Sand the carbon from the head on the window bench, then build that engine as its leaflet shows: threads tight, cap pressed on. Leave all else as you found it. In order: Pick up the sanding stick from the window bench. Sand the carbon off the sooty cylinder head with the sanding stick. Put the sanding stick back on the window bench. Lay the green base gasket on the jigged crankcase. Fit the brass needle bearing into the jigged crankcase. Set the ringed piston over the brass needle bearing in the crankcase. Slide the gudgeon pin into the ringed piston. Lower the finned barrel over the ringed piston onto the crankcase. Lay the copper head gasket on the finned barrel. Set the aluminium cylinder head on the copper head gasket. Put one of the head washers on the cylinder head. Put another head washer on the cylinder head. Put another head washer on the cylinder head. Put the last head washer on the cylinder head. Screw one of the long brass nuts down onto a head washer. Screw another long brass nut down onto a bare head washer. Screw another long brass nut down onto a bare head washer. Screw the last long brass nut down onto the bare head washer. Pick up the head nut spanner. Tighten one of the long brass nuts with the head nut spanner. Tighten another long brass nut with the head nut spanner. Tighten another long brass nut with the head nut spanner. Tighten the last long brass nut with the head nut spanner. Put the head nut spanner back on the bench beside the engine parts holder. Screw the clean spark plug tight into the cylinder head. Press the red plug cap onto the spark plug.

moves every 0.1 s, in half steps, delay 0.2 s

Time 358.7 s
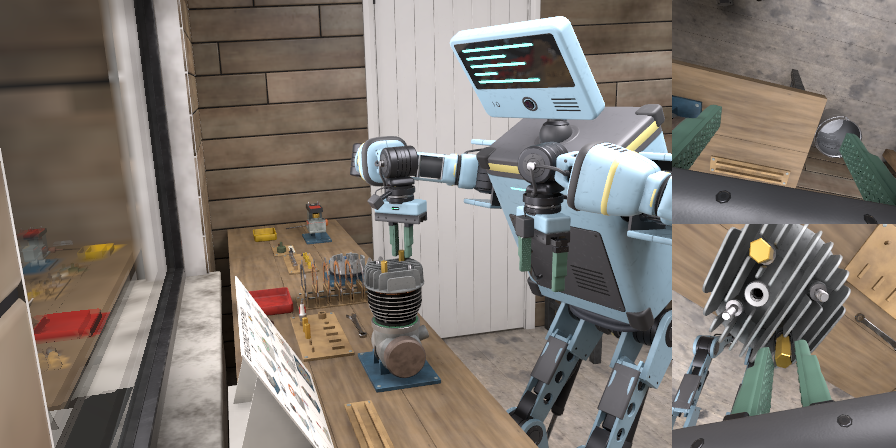C513 R533597595500600500415499553021e520551670 L591593524501600501520500402110e648554474

hold
hold
R500500500
R500500500500516500500
R500500500500558500500
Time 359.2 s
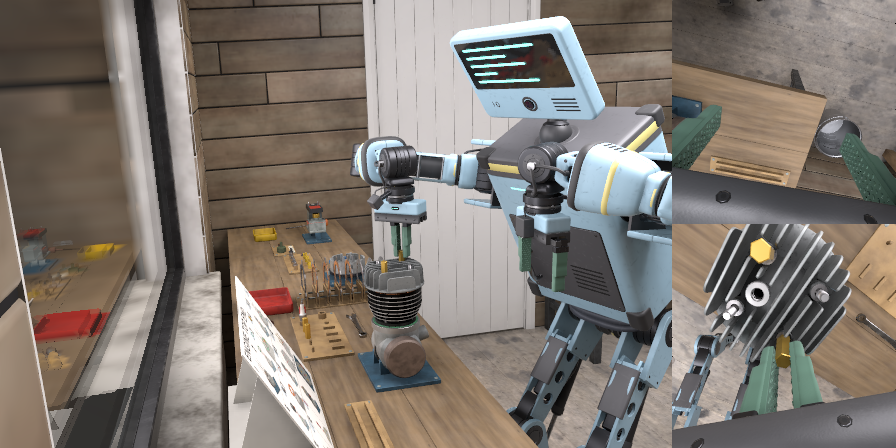C513 R533597595500600500415500553012e520552670 L591593524501600501520500402110e648554474

R500500500501596502500e502488499
R500500500501612502500
R500500500500616500500e502488499
R500500500500614500500
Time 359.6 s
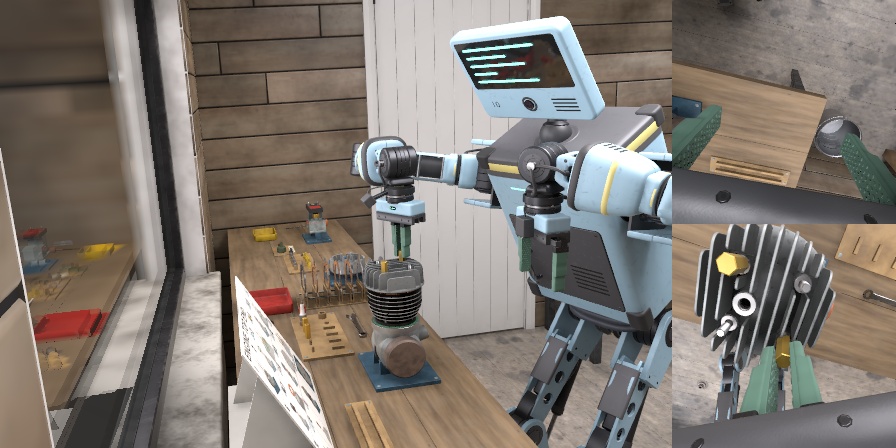C513 R533597595500600500443500582012e520551670 L591593524501600501520500402110e648554474

R500500500500614500500e504484502
R500500500502616499500
R500500500502616499500
R500500500500614500500e504482499
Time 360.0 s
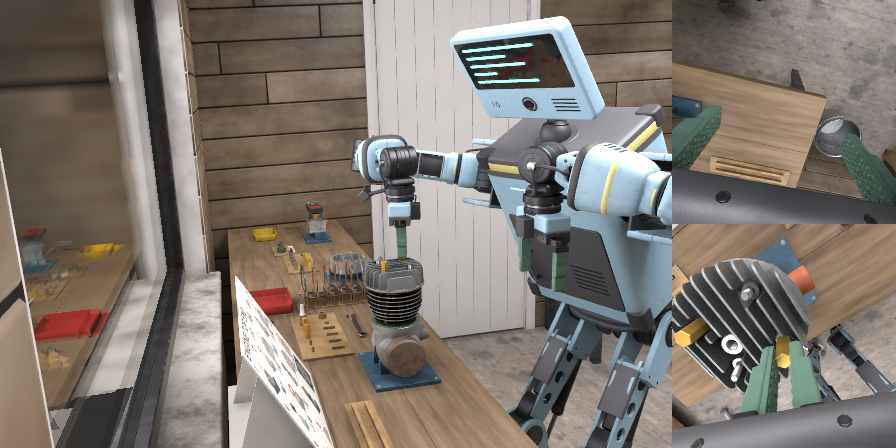C513 R533597595500600499526501597012e520548671 L591593524501600501520500402110e648554474

R500500500502614499500
R500500500502614499500
R500500500500616500500e504484502
R501500502500614500500
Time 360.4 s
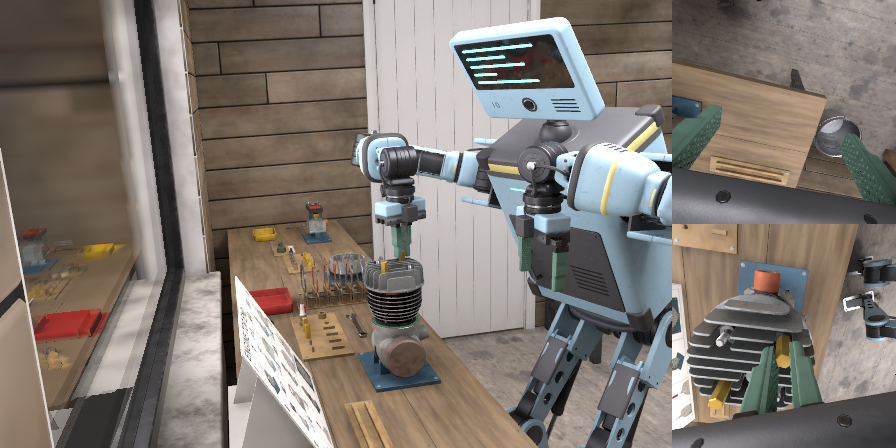C513 R533597595500600500591500542012e521545671 L591593524501600501520500402110e648554474

R501500502502614499500
R501500502502614499500e504484499
R501500502500614500500
R501500502500614500500e506482501
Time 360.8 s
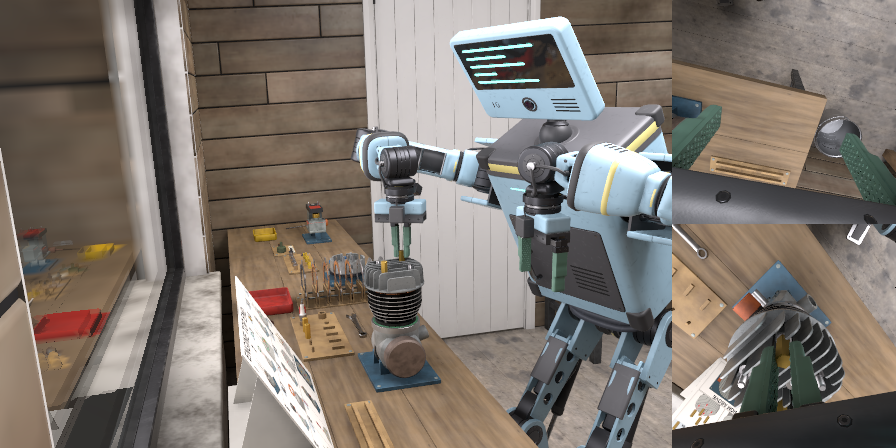C513 R533597595500600499591500458012e522542671 L591593524501600501520500402110e648554474

R501500502502616499500
R501500502502616499500e506482498
R501500502500614500500
R502500499500614500500e507478500
